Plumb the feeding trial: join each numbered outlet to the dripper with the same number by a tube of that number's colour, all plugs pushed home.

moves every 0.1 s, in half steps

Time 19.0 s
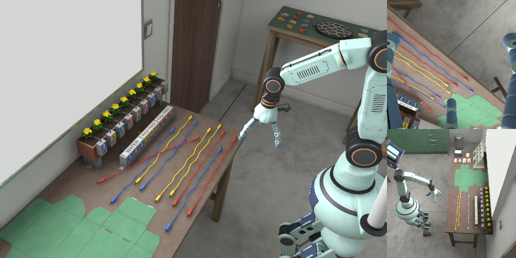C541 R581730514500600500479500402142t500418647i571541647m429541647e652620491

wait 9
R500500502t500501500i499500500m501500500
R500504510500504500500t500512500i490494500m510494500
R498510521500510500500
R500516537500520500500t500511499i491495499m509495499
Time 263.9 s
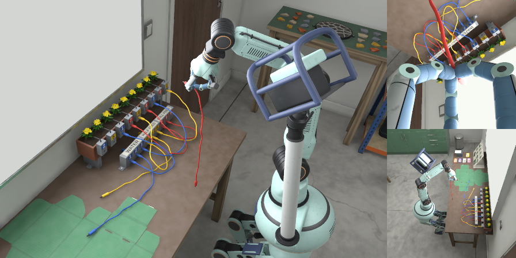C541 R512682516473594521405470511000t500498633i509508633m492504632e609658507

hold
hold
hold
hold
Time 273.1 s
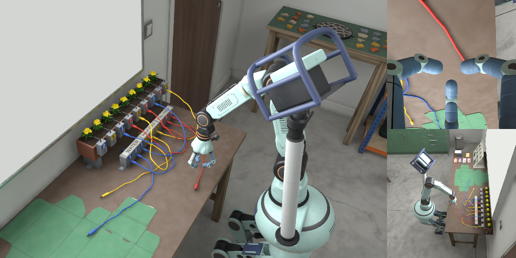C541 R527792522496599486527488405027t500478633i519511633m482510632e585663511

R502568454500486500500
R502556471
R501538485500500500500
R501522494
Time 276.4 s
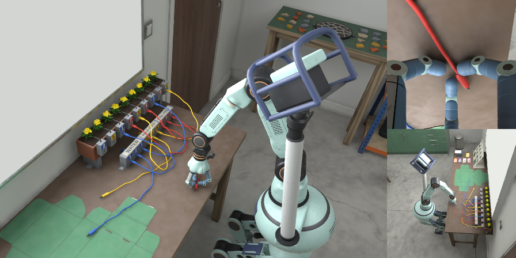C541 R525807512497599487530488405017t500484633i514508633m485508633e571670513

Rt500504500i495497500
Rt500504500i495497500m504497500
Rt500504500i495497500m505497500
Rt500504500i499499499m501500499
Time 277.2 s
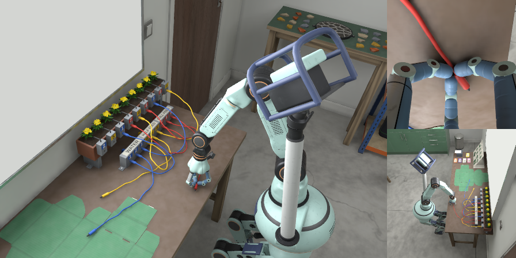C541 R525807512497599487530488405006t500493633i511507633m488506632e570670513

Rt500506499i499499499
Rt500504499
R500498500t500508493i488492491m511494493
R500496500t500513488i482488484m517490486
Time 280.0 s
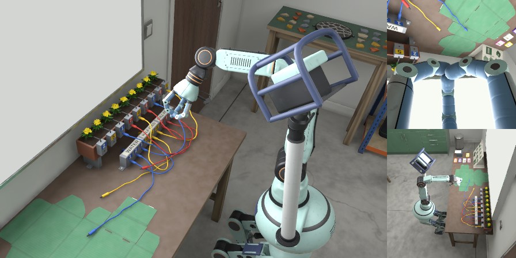C541 R492708508452583470467452419000t500492638i506497627m495497626e605658503

R458438479497562503500
R462448476498564500500
R463450473500566500500t500526471i476492480m522493481
R462452476500566502500t500524474i478493483m520494484
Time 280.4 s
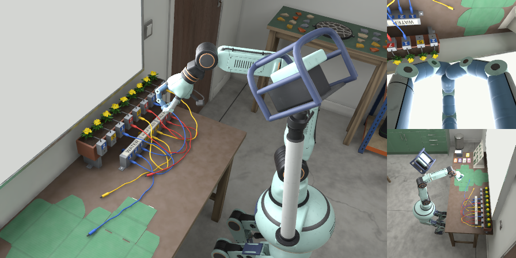C541 R483696503444582495433451444000t500492638i506497627m495498627e606658506

R462456478498566502500t500524475i478494484m519494485
R463462482498566502500t500522477i480494486m517495487
R462466488500566502500t500520479i483496489m514496490
R460468497500562500500t500517483i487497493m510498494
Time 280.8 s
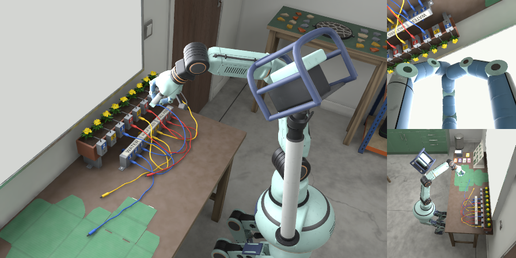C541 R475688500447582522415450481000t500491638i506498627m495498627e593660505

R464476514500556500500t500515485i490499495m507499496
R469488534500548500500t500511489i494501499m503501500
R477502554500538502500t500507492i500503503m498504503
R485516573500530502500t500507493i500503504m497503504
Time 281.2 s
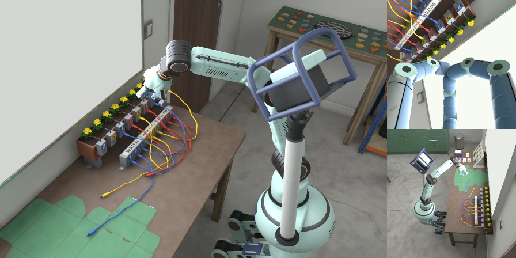C541 R469686509457582537414450510000t500491638i507500628m494501627e578665500

R501530588500526500500t500507493i500503503
R511542596502522500500
R521554604502520500500
R528564608500520500500i498499500
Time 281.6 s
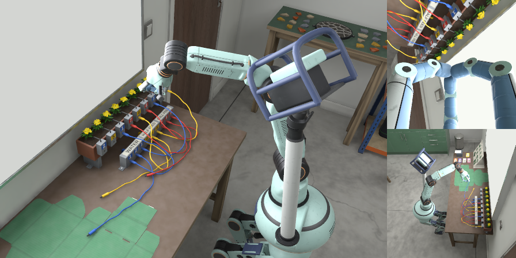C541 R472697531464582544417451524000t500493635i508503631m492503631e579664504

R533572611500520500500m501499500
R539576612500518500500
R545582609500514498500
R547586602500510498500
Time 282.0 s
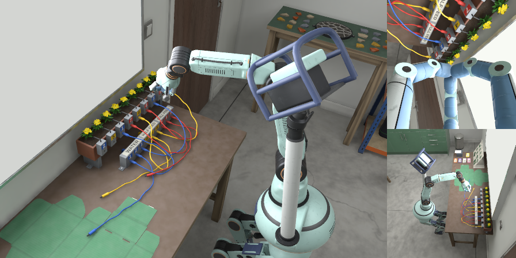C541 R481714556470583548420451535000t500493635i508503631m492503631e585663508

R550590597497502495500
R553594593494492493500
R555598590494484491500m501498500
R554600588493480489500
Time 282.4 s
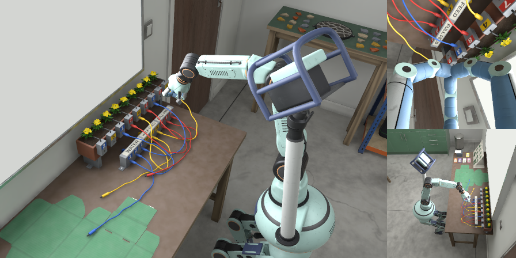C541 R493735576472586542415457530000t500493635i508503631m492503631e587662511

R552602587492476490500
R546602588489472488500
R536598597489470488500
R521592604489468486500
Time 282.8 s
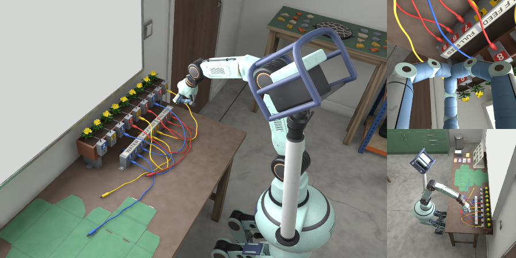C541 R502757597472591529407467515000t500493635i508503631m492503631e581667521

R501578604488466484500
R484564604486462485500
R473548590489464486500
R469536572492470490500
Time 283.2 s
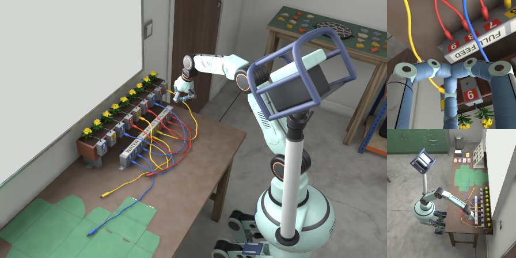C541 R499770617477597513403478493000t500493635i508503631m492503631e568683542

R480520541494484493500
R492506512500494498500
hold
R500498498
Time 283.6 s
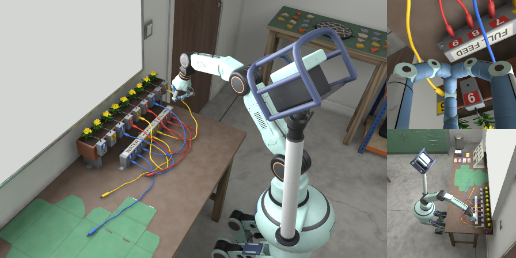C541 R497772620478597510403480488000t500493635i508503631m492503631e565690549

hold
hold
hold
R498498500
hold
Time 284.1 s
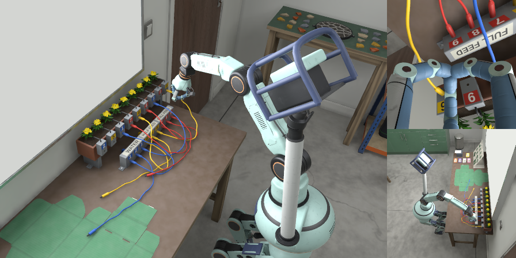C541 R497772620478597510403479488000t500493635i508503631m492503631e565690549

hold
hold
R489512513498496498500
R477524524495492497500
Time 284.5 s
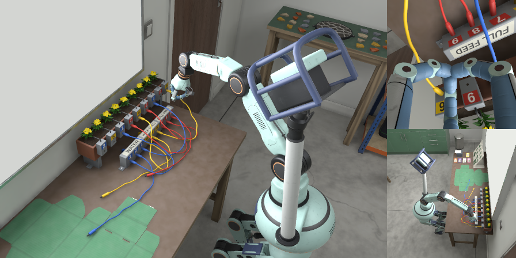C541 R495774622479597509403480486000t500493635i508503631m492503631e564692550

R474530522497494497500
R477526515500496498500
R483518508
R489512505
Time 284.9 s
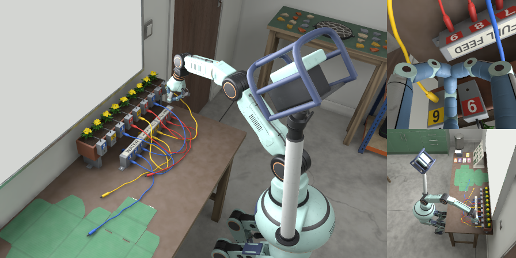C541 R490779625480598507403481484000t500493635i508503631m492503631e559702555

hold
hold
R500500500
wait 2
R509500496500500502500
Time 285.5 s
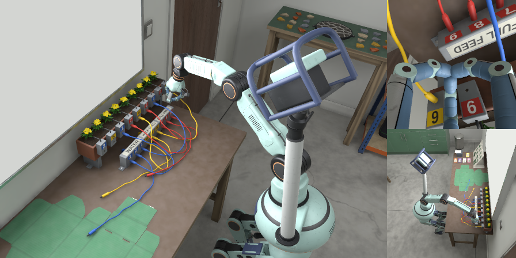C541 R490779625480598508403481484000t500493635i508503631m492503631e559702555

R520502489501502504500
R534508480504504507500
R543518470505506511500
R542530468505508515500
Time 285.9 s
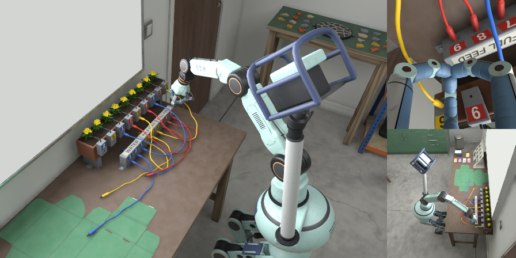C541 R497781621474596510404476486000t500493635i508503631m492503631e564692550

R537542471505508515500
R528550477505506513500
R519552484507506511500m501499500
R510548490504504507500t500500497i502501500m498500500
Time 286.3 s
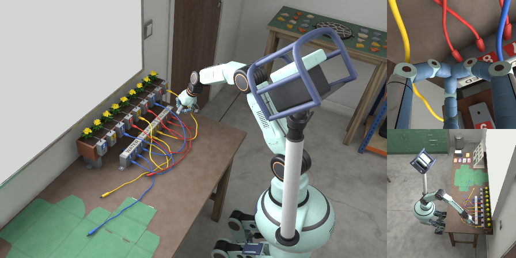C541 R503791616465592517406467490000t500493635i508503631m492503631e568686546

R503538493501502504500t500493498i508504501m493503501
R500526498t500488498i511506501m490506501
R498516500t500489499i509506501
R498508500m495504501
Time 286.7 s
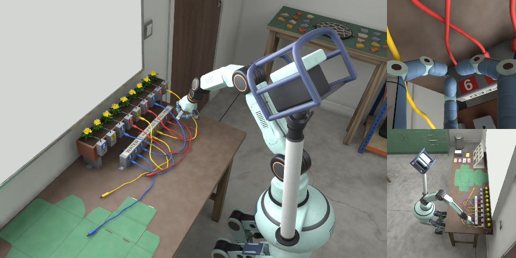C541 R503797616464592517407465490019t500483633i517508632m484507632e567688548

hold
Ri500501500
Rm500501500
hold
Ri499500500m501501500
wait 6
R498506500
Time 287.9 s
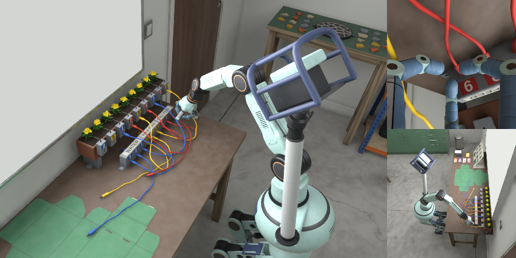C541 R503798616464592517407465490023t500480633i517510632m483510632e567688548

R497512503
R495516503
R495516503
R495514503502500502500
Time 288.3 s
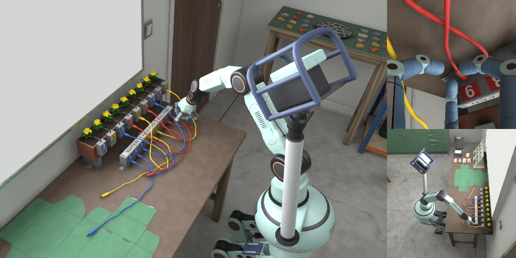C541 R502801616464592517407465490023t500480633i517510632m483510632e566690549

R495512503
R497508503
hold
hold
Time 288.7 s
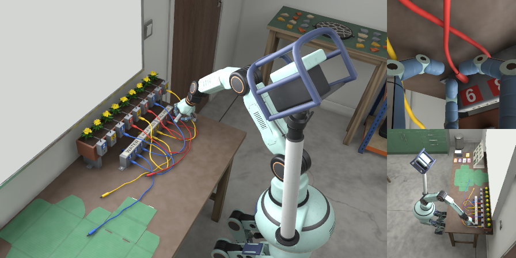C541 R501802617463591518407465490023t500480633i517510632m483510632e565691550

Rt500505500i496498500m504498500
hold
Ri496498500m504497500
Rt500504500i496498500m504497500
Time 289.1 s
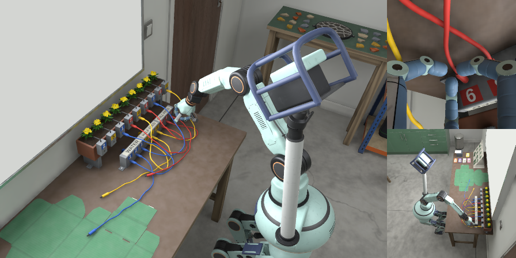C541 R501802617463591518407465490014t500485633i514508632m487508633e565691550

Rt500504500i496498500m504497500
Rt500504500i496498500m504498500
Rt500504500i496497500m505498500
Rt500504500i496497500m505498500
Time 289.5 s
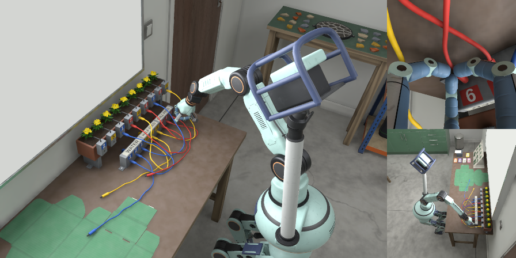C541 R501802617463591518407465490005t500490633i510506633m491505633e565691550

Rt500505500i495497500m505497500
Rt500505500i495497499m504497500
Rt500505500i497498499m505497500
Rt500506499i499499499m506496499
Rt500507498i499499498
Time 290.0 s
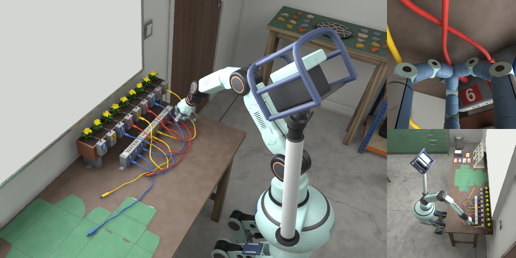C541 R501802617463591518407465490000t500494635i509506635m495504635e565691550

Rt500507495i490494493m509494492
Rt500517485i477486478m521486477
Rt500524475i469481462m529482460
Rt500526472i467481457m531481455
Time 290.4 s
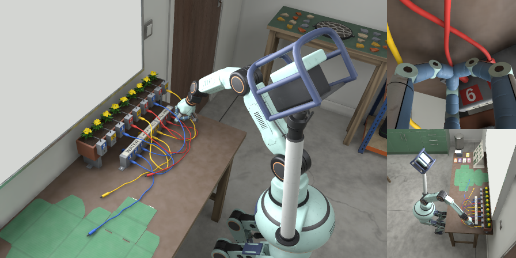C541 R501802617463591518407465490000t500495634i508505634m495504635e565691550

Ri468481458
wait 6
R498502500
R494502501
R493502504
R489500505
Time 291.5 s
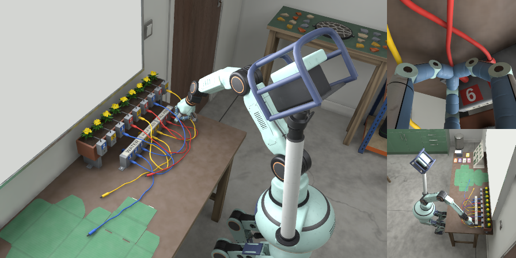C541 R501802617463591518407465490000t500495634i508505634m496504635e565691550

R487500505
R483500506
R481500508
R481500508m530482456
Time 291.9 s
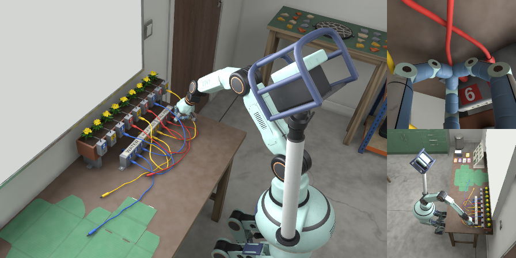C541 R500802617464591518407465490000t500494634i508504634m497502634e564692550

R479500509
Rm529483458
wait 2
R481502508
R478502511
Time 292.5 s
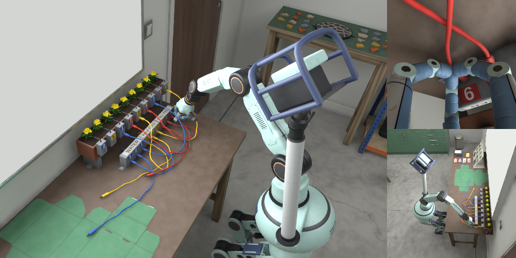C541 R500802617464592517407465490000t500493634i508503634m497502633e564692550

R474502512
R470502513
R469502515
hold
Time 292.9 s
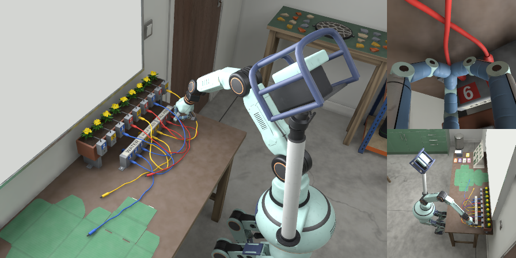C541 R499801617464592517407465490000t500491633i508502634m497500633e564693551

hold
R471504515
hold
R472504514
R479504509i468485459
R491504504
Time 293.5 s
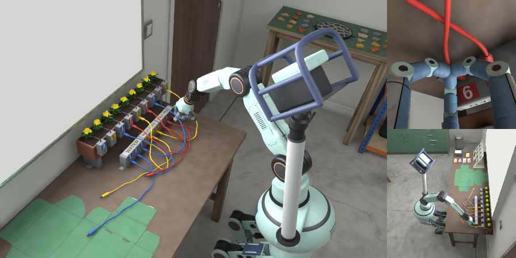C541 R499801617464592517407465490000t500491633i508501634m497500633e564693550

R500504500
R505504497
R506502499
R502502500
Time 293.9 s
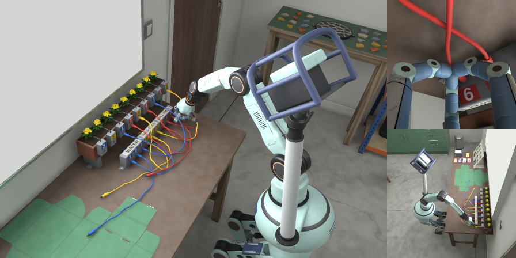C541 R500802616463591518407464490000t500493634i508504634m497502633e565691550

R502502500
Rt500525476i470484464m527484464
R502500500t500522481i473485471m524486471
Rt500519485i477487477m520487477
Rt500518485i478488478m519488478
Rt500520482i475486473m522486474
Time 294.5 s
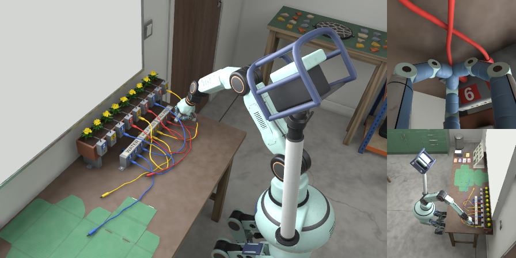C541 R501802616463591518407465490000t500494634i508504635m497503634e565691549

Rt500524478i471484467m525484467
R504502499t500526475i470483462m527483462
R505502497t500527472i468482457m529482457
hold
Rt500527472
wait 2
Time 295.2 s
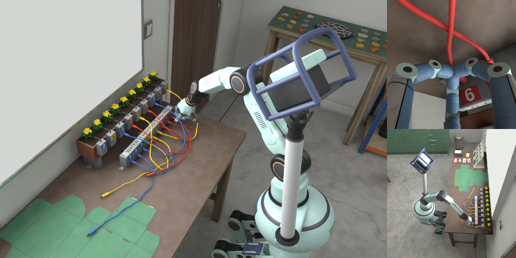C541 R501802616463591518407464490000t500495634i508505635m498504634e565690549

R507500496
R511500495
R513500493
R515500493
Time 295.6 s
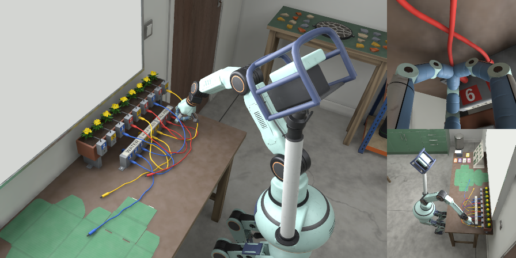C541 R502802616463591519407464490000t500496634i508506635m498504634e566690549

R517500492
R517498492
R515496493i467480456
R509498494t500524476i469482463m527482463
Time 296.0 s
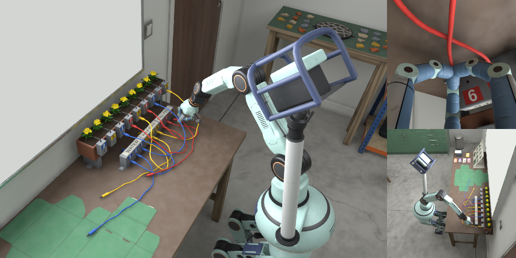C541 R505801614463591518407465490000t500495634i508505635m498504634e567688548

R505502497t500522479i472483469m524483469
R502500500t500518484i476485476m521485476
Rt500515487i480488481m517488482
hold
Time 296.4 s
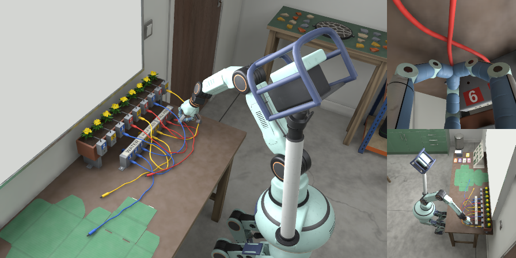C541 R506802614463591518407465490000t500495635i508505635m498504634e567688548

hold
Rm517487481
hold
hold
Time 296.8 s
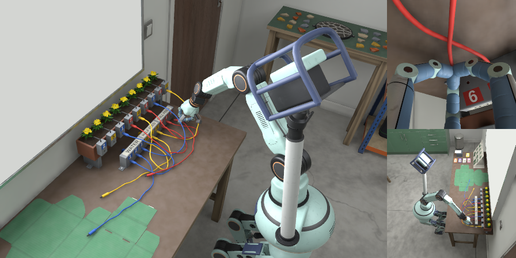C541 R506802614463591518407465490000t500495635i508505635m498504634e567688548

R498498500493500489500
R498496500489500478500
R500498502488500474500
R500498502488500476500
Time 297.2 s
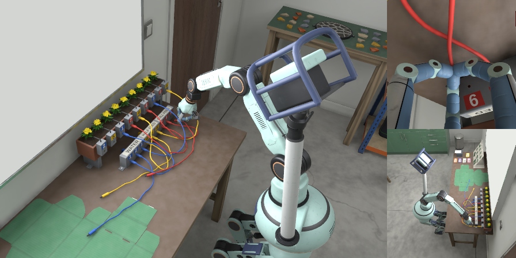C541 R506801614477597511403478492000t500495635i508505635m498504634e565691549

R500498502493500485500
hold
hold
hold
R500504500
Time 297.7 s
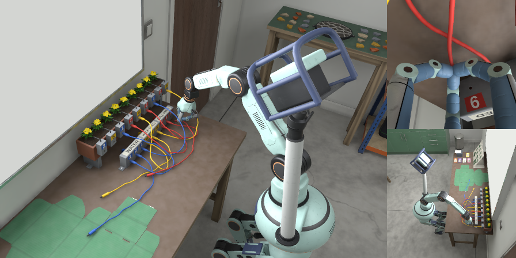C541 R506801614482598509402482492000t500495635i508505635m498504634e563693550

R504508501
R506512501500500498500
R509516502
R509518502499500496500
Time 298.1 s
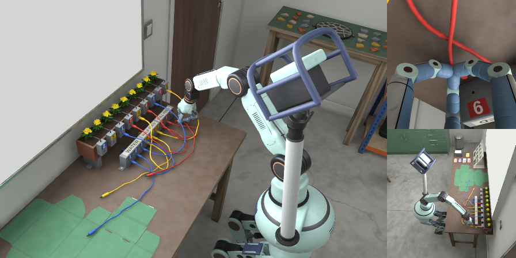C541 R507804614482598509402483493000t500495635i508505635m498504634e563694551

R509516502
R506512501498502498500
R506510501m517487482
R504506501t500509490i486492486m510491487
